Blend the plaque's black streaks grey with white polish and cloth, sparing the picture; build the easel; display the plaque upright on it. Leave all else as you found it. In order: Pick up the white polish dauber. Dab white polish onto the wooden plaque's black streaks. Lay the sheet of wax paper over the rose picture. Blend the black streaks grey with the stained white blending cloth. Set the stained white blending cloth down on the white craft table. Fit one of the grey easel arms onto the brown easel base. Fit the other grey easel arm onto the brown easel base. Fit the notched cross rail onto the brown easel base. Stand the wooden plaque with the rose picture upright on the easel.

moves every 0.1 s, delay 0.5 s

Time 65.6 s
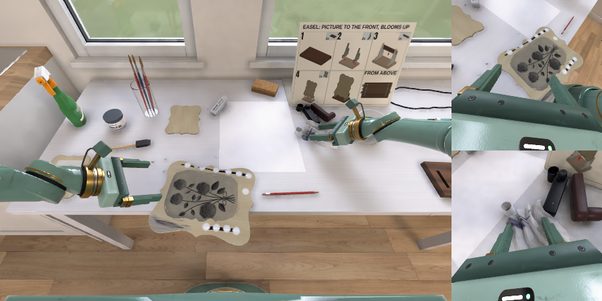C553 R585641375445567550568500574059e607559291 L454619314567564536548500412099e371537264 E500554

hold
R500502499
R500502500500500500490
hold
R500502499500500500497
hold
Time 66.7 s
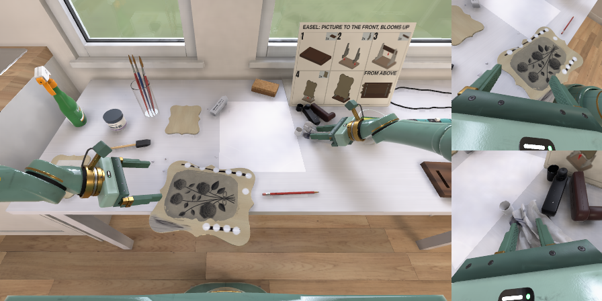C553 R585642376445566551568500573038e607560292 L454619314567564536548500412099e371537264 E500554

hold
R500502499500500500491
hold
hold
R500502499499500500483
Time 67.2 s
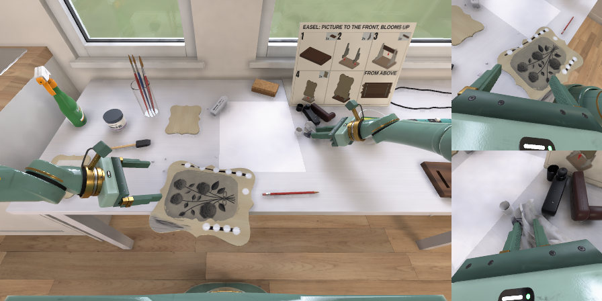C553 R586642376445567551568500574026e606560292 L454619314567564536548500412099e371537264 E500554

hold
hold
hold
hold
hold
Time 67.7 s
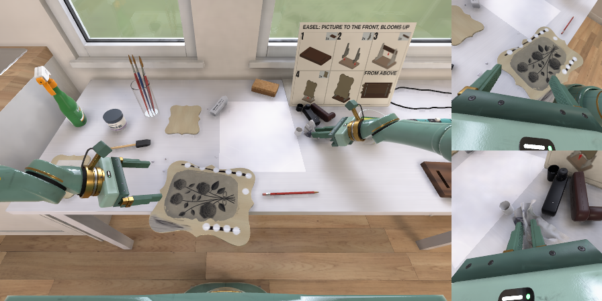C553 R586642376445566551568500574017e606560292 L454619314567564536548500412099e371537264 E500554

R500484499
R499466498
R496457495
R489462490500500500500
R479473484
R470483477
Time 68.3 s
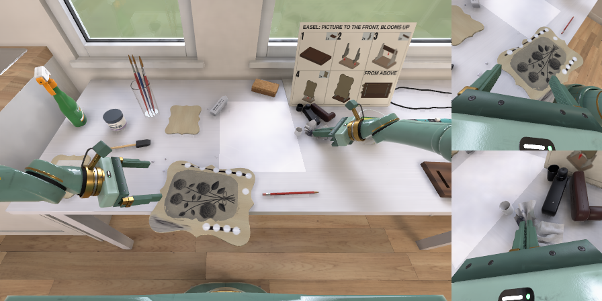C553 R585642375445567550568500574003e606560292 L454619314567564536548500412099e371537264 E500554

R463491471499501500500
R459494467
R457496466500501500500
R457496466500501501500
R456497466500501501500
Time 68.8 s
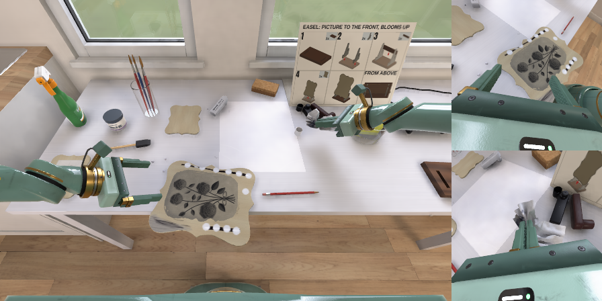C553 R579624371446567551568499573003e617543287 L454619314567564536548500412099e371537264 E500554

R457497466500501500500
R457497466
R457496467500501500500e492505508
R456496467e491511509
R460497469500501500500e489513510
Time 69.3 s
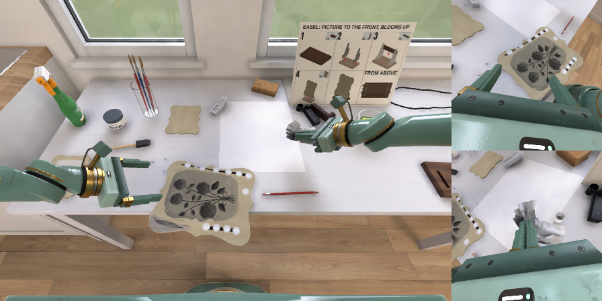C553 R558621354447567552570500571003e621536284 L454619314567564536548500412099e371537264 E500554

R475498480e492509507
hold
R499500499
hold
hold
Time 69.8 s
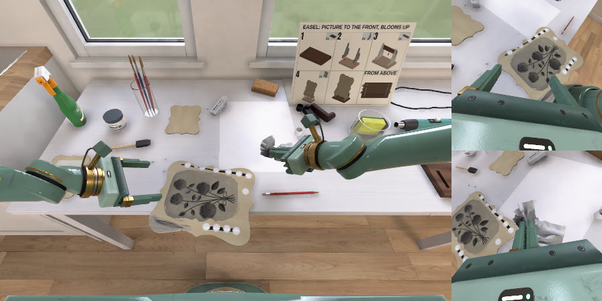C553 R535620336448567553571500570003e618537288 L454619314567564536547500412099e371537264 E500554

hold
R487513498 L506511503
R475526496 L513522506
R474532497 L515527508
R482530498 L515526508
R490526498 L515526507
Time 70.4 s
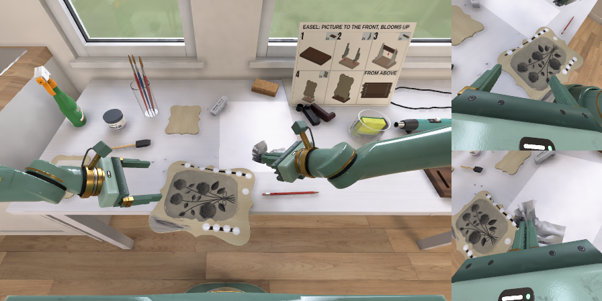C553 R530620333448567553572500570003e616540289 L454619314567564536548500412099e371537264 E500554

R495522499 L514525507
R498517500 L509520505
R499512499 L505514503
R500508499 L502510501
R501506499 L500508500
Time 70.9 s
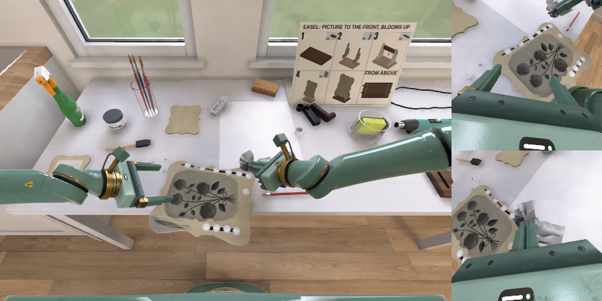C553 R521631332448567553572500570003e608551294 L460629317567564536547500412099e375548268 E500554

R501504500
L500501499
hold
hold
hold
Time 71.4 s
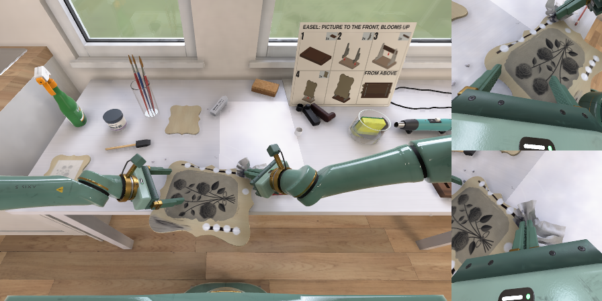C553 R520640332448567553572500570003e605559294 L464639320567564536547500412099e379558271 E500554

hold
hold
hold
L502489502
L505479506500499500492
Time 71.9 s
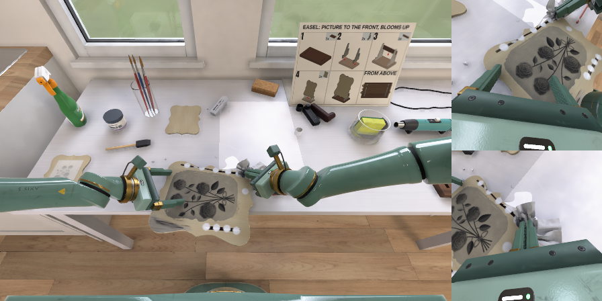C553 R520641332448567554572500570002e605559293 L464640320567564536547500412099e379559271 E500554

L514480517500496500500
L524489528500492500488
L532496536501490500500e522524517
L534499540501490500491e528527518
L535499541500489500500e532525521
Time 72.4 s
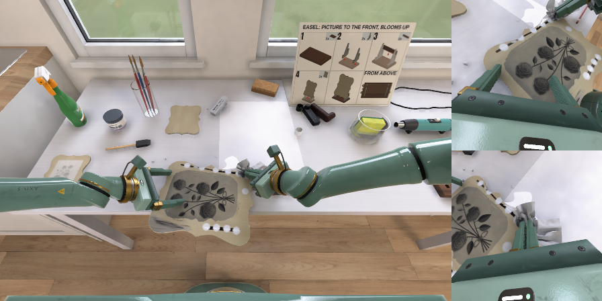C553 R520640332448566554572500570002e605559293 L464639320567564536548500412099e379558271 E500554

L535499542500489499491e536521522
L535499541501489499500
L535499541501489500491
L535499540501488500500
L535499541501488500492
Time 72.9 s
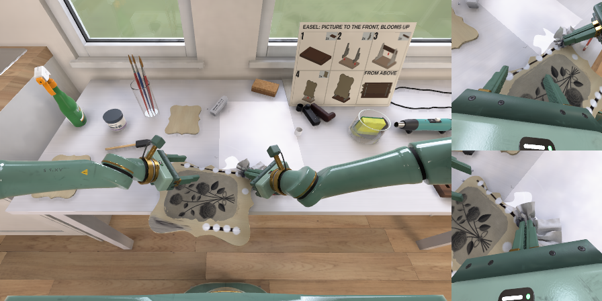C553 R520640332448566554572500570002e605559293 L477633334562564545558500419074e387563279 E500554

L534499541501489500500
L533500539501489500496
L526506530500491500500
L517512520500494500500
L507515510
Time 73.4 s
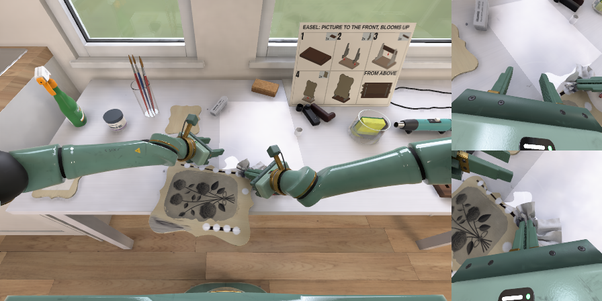C553 R520641332448566554572500570002e605559293 L495633356553563556573500432056e408572290 E500554

L502515503
L499513500
L500510500
L500505500
hold
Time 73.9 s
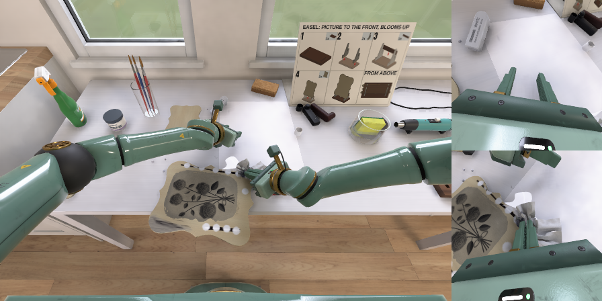C553 R520641332448566554572500570002e605559293 L509635373544563564583499444044e432576297 E500554

hold
hold
L499503504
L499503508
L500503511
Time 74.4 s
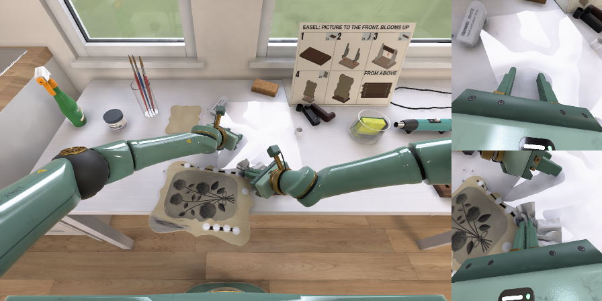C553 R520641332448566554572500570002e605559293 L510641374543563565583500445043e436578296 E500554

L500503511
L499503511
L499503510
hold
L499502502
